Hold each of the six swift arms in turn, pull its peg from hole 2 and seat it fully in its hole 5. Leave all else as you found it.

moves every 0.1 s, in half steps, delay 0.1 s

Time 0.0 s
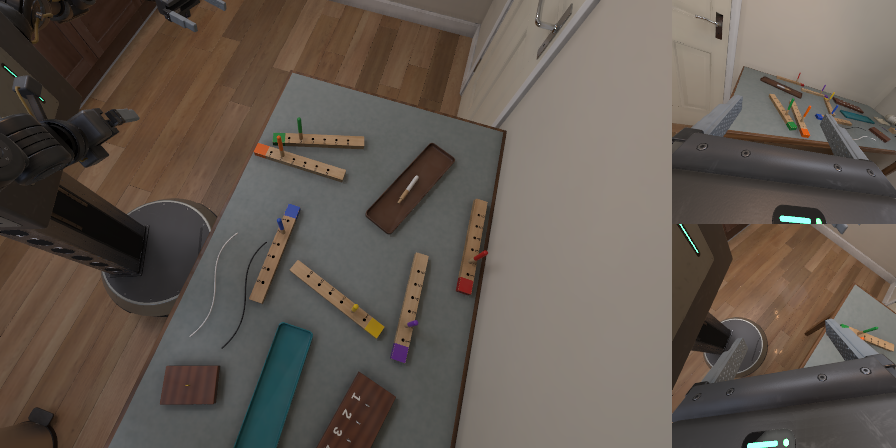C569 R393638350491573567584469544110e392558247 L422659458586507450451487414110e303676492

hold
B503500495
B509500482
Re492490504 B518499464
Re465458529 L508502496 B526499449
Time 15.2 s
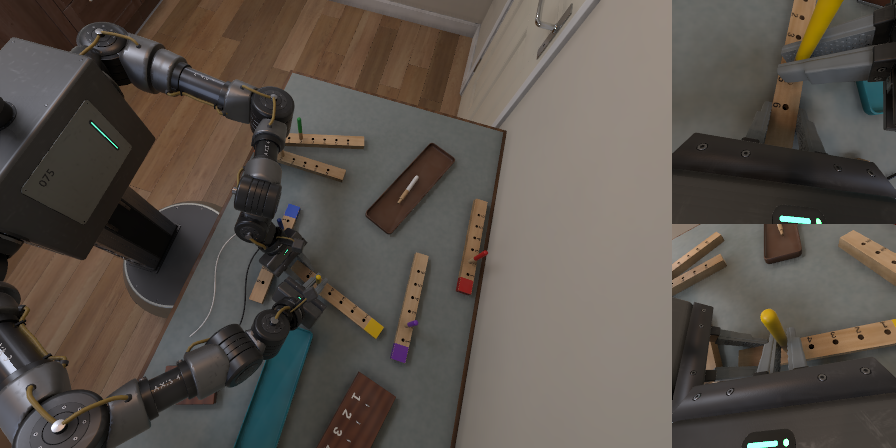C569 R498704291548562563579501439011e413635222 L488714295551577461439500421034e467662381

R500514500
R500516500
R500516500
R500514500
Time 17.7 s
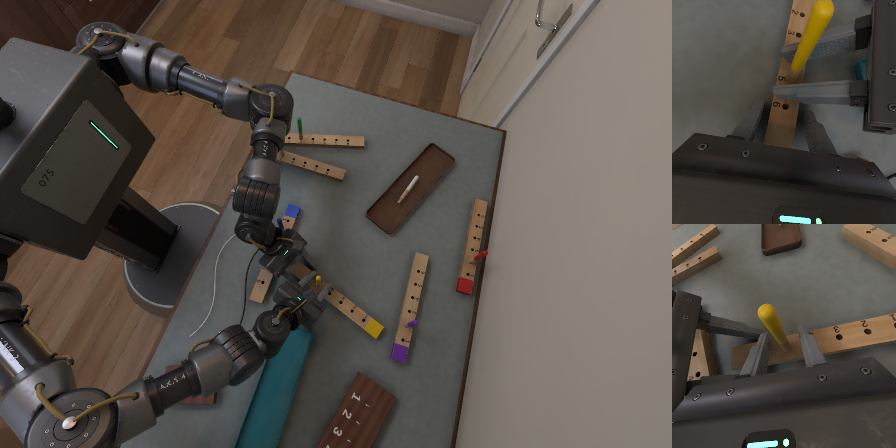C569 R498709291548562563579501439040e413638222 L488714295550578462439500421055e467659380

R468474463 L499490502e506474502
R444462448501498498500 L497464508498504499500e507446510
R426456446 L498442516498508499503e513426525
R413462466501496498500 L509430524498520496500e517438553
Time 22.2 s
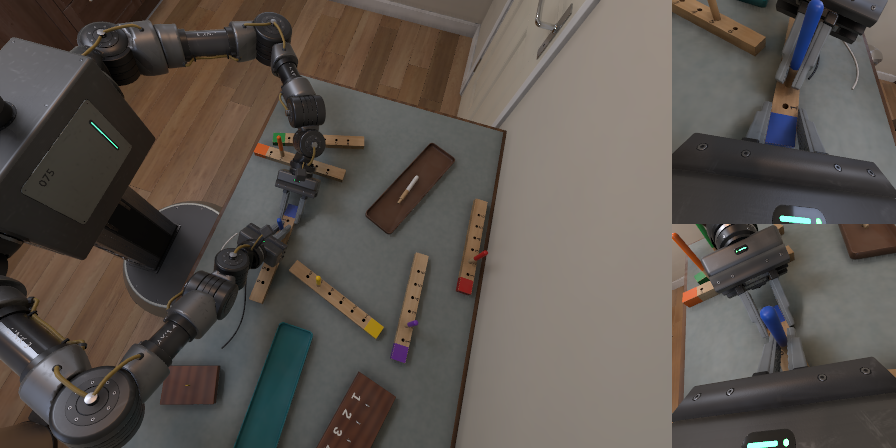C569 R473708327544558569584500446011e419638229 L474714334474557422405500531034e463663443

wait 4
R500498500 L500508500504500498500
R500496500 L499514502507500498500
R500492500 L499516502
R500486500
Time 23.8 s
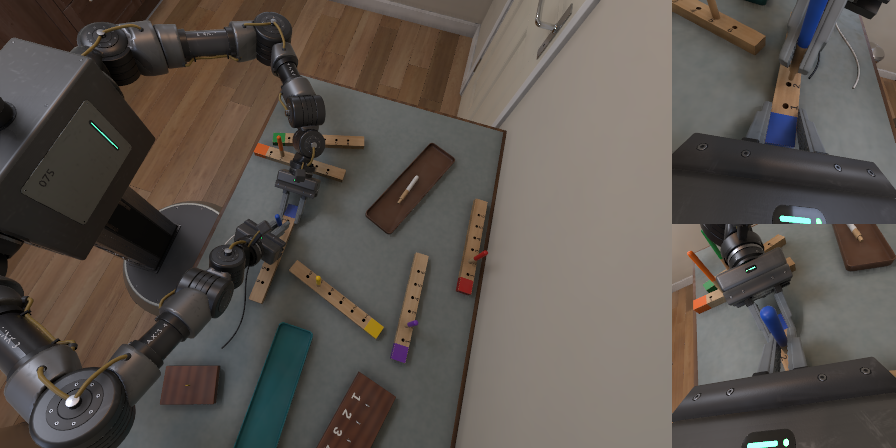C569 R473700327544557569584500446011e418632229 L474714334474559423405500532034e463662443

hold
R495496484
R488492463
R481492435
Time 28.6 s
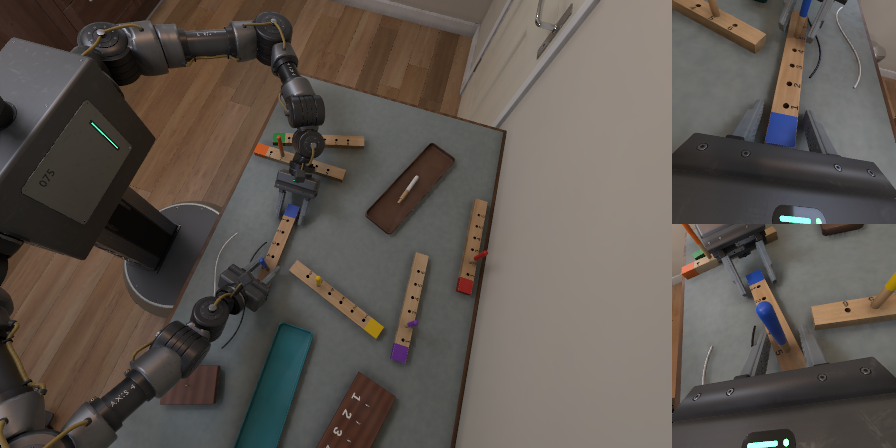C569 R465709302545557569584500445041e401638209 L474714334475560424405500531055e463662443

R480480457500500500517e460480470 L512458497500498500500
R475468433 L522442474500490500500
R477462417500498500500e423486449 L532438449500482500485
R486462406e418492450 L537444428500476500500
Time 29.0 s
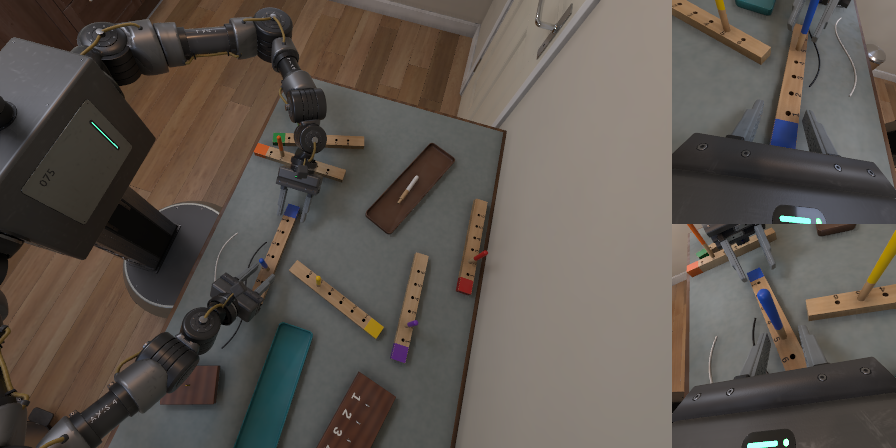C569 R461704291545557568584499445048e389634201 L478705331479560423404500526055e465657440

R494464402502496501500e428486463 L537454415498470499500
R499464402 L532460409498466499500
R501464403500496500500 L525462408498464499500
R502464401500496500500 L511462410498464499500
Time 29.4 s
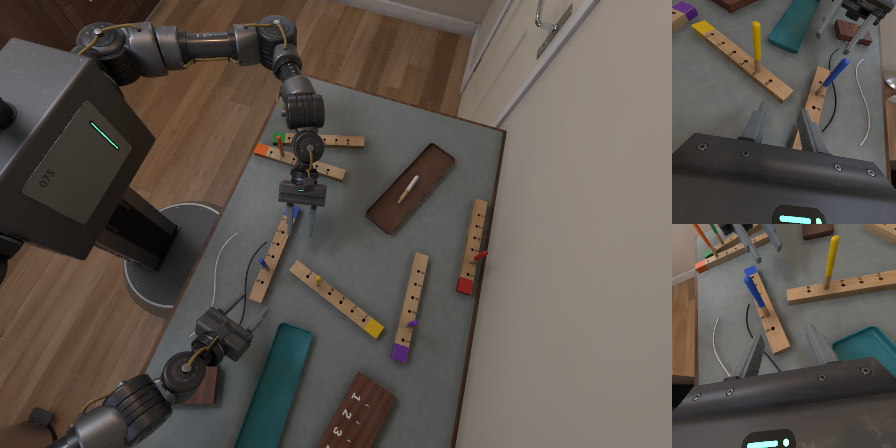C569 R459695269543557570585500448058e374632194 L485694310498559419400500502040e469655426

R503464400500496500500 L499462412498464499500
R504464402499496502500 L484462415498464499500
R504466402499496502500 L471462420498464499500
R504464402500496500500 L457462425498464499500
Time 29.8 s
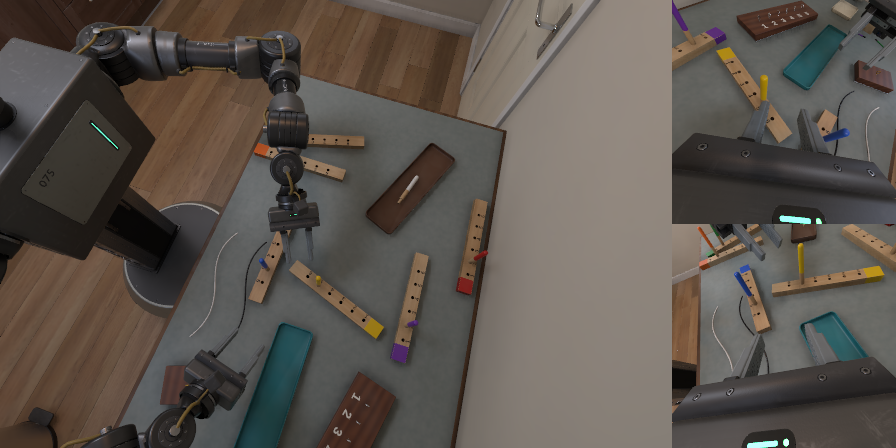C569 R459688250541557571587500450058e367629192 L483688294517559421402500479040e472652409

R504464402498496499500 L448464430498466499500
R504466402 L440468434498468499500e492450388
R505468408500498500500 L439472438500470500500
R508478423 L447480447500476500500
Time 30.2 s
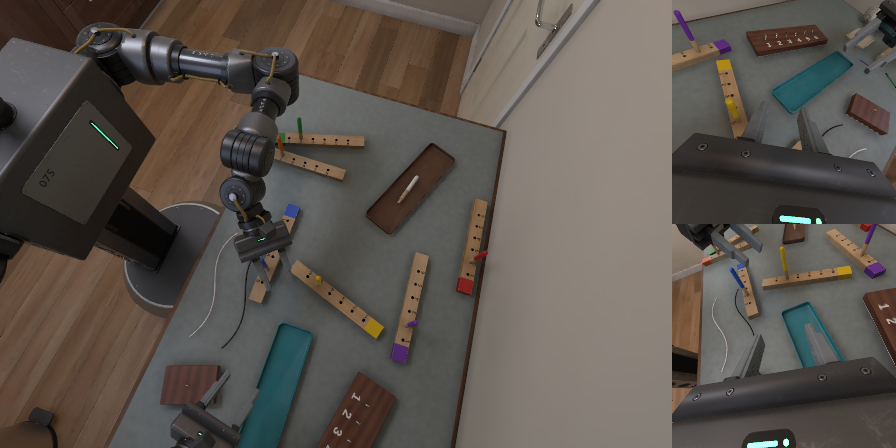C569 R459681229540557572588500452058e365626192 L472680280536557426410500456040e470642386

R511486443499498502500 L463490457500484500500
R507496470 L483500477500492500500
L495500494500496500500
hold
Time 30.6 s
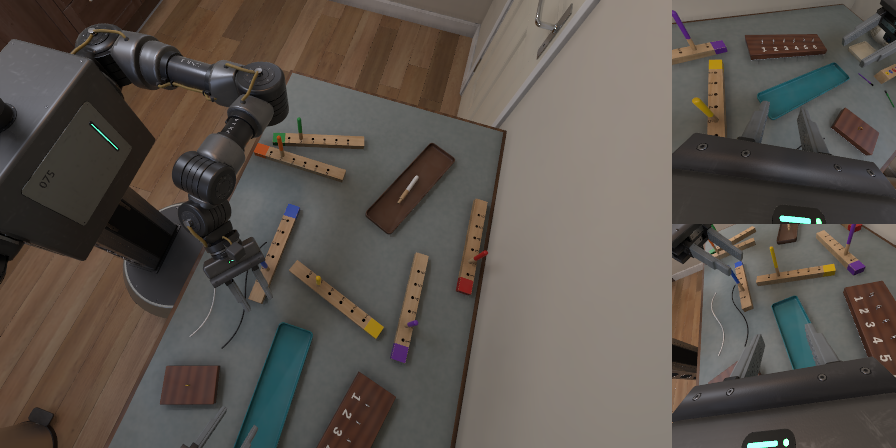C569 R461678219539557572588500453058e368625193 L465679272543558430415500447040e466638375

hold
R500500500 B501500500
B507500503
B518500508
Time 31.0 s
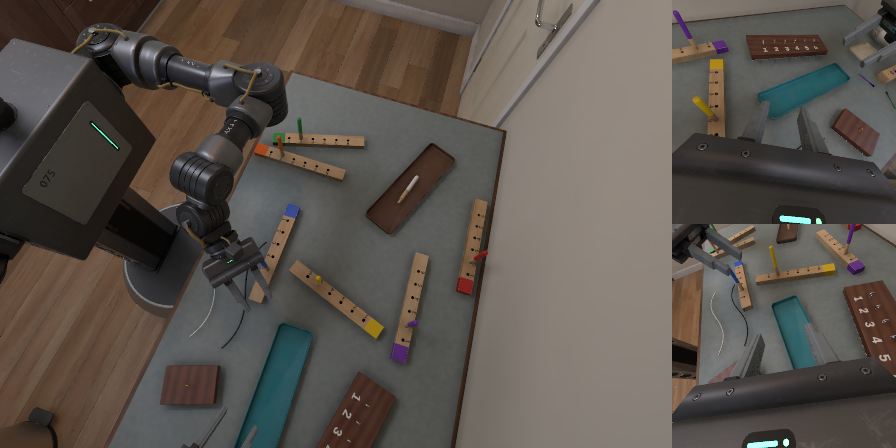C569 R461678219539557572588500453058e370625193 L465678272543557431415500447040e467638375

B531500512
B543500515
B552501519
B559501523
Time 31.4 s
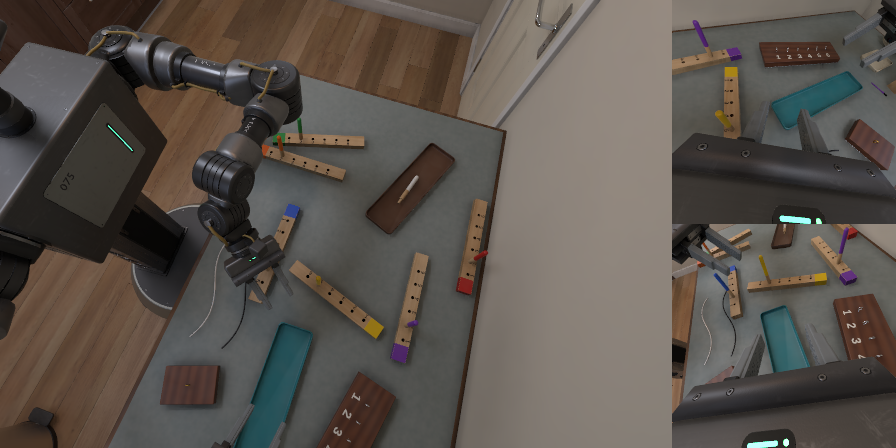C569 R481678221535558574590500457058e394625190 L483678274546557433418500443040e482638377

R503500502 L503500502 B562501524
B563501525
B561501526
L499500502 B555501524
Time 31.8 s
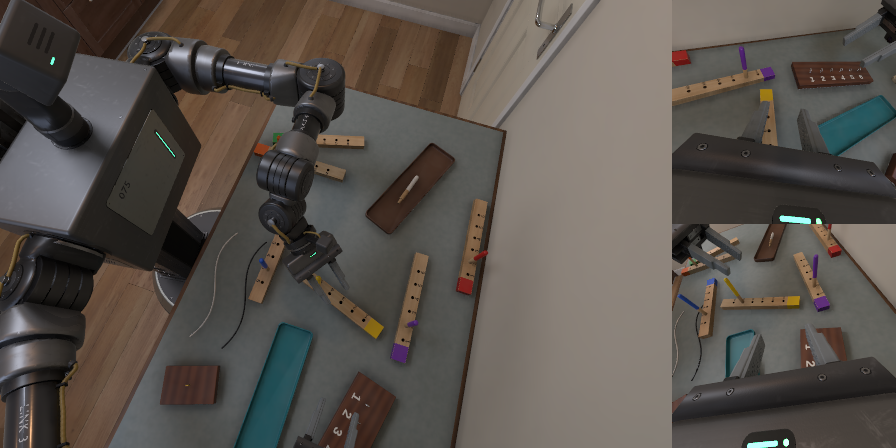C569 R516678225530558576593500463058e432625188 L515678278551558436422500437040e506638381

B548501521
B537501515
B525500509
R493496500 B511500504
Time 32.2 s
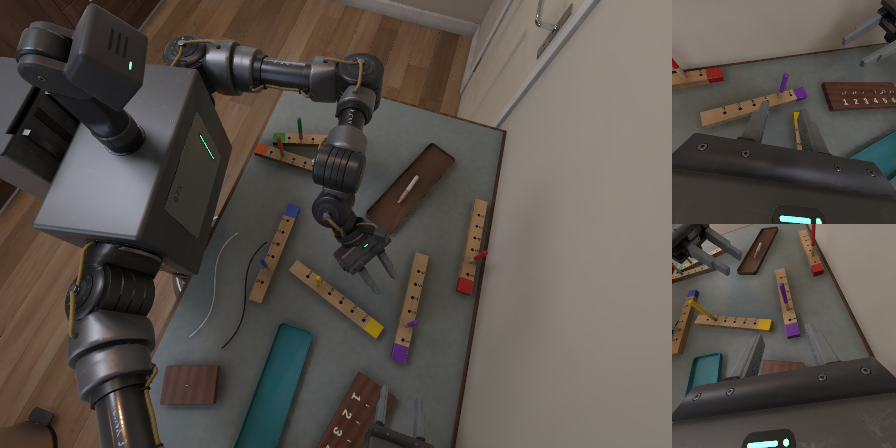C569 R542679230525558578595501469058e456625189 L537679283554558439426500433040e520638384

hold
L493496500
hold
hold
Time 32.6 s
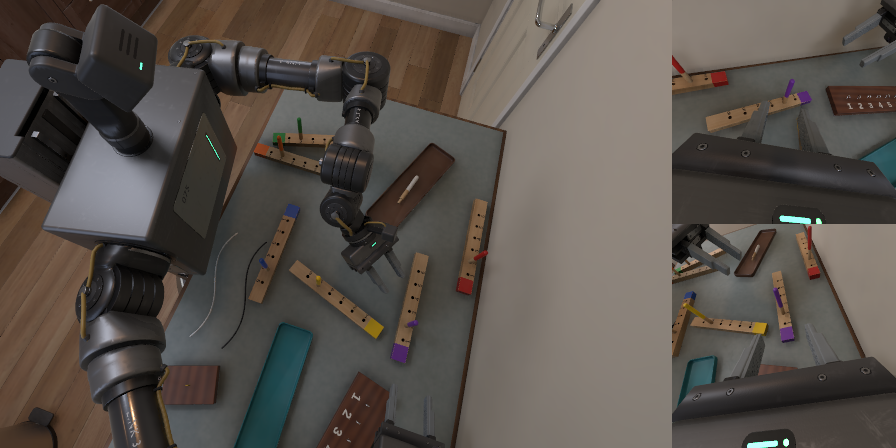C569 R542678230525558578595500469058e456625188 L537678283555557439426500433040e520638384

hold
hold
hold
R502514514 L503514492
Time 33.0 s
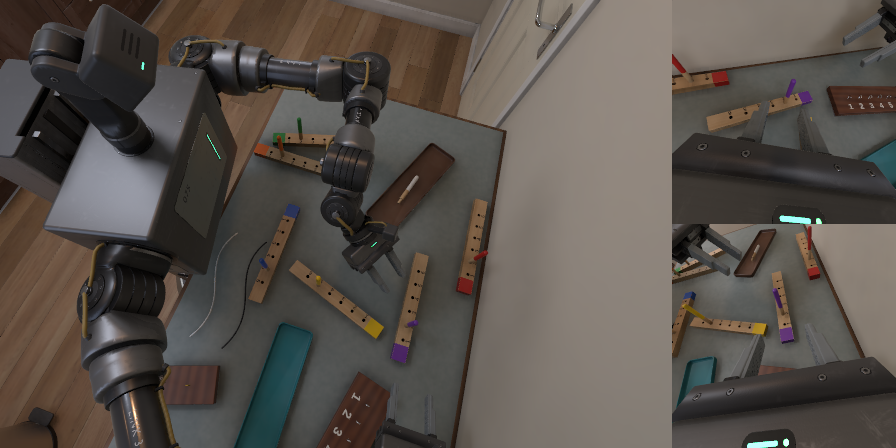C569 R543678230525558578595500469058e456625189 L538678284555558439426500433040e520638384

R505534529 L509534482498500499500
R509554544 L513552472497500498500
R512564554503500500500 L515560467495500496500
R511568561 L518564463494500495500
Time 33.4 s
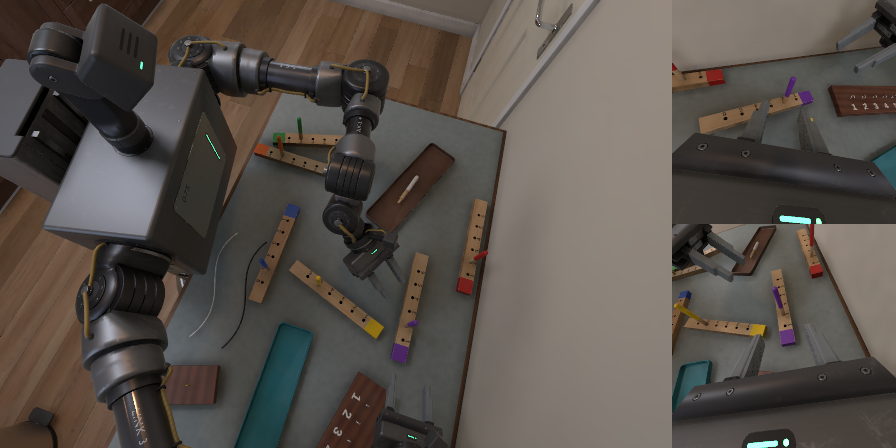C569 R544687237525558578595500469058e460630189 L540686279556556439426500433040e520647382

R510568560502498497500 L517566465495498494500
R508558552 L515560474495498494500
R507544540 L512546481
R505524524 L507526490
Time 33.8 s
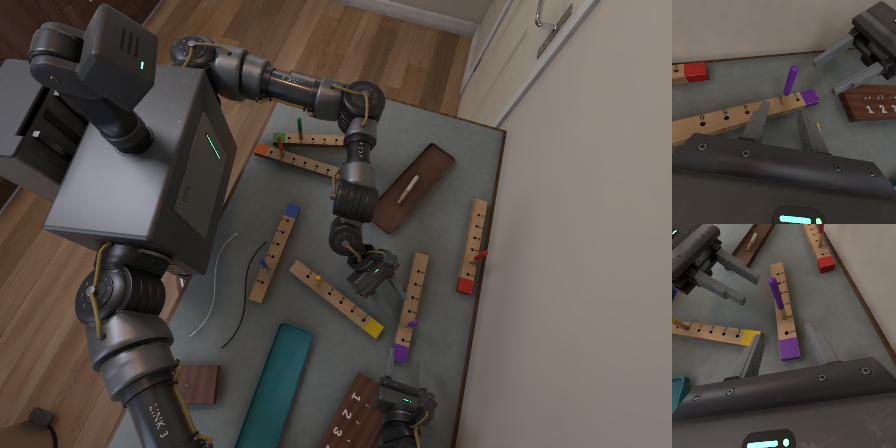C569 R547700249524556579596500471058e465637191 L543699273558552438427501432040e519657379

R501508508
hold
hold
hold
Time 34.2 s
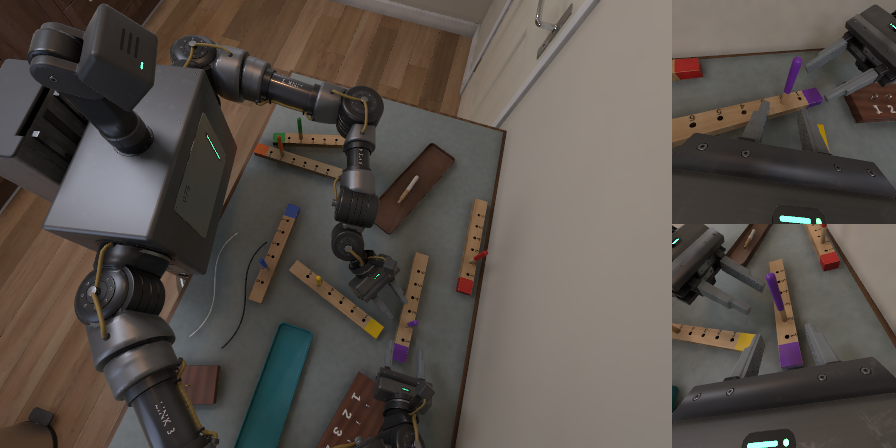C569 R547702251525556579595500470058e465638192 L544701272558552437427500432040e519657379

hold
R501518506 L510506487
R499538512 L521512473
R500548513 L528518463
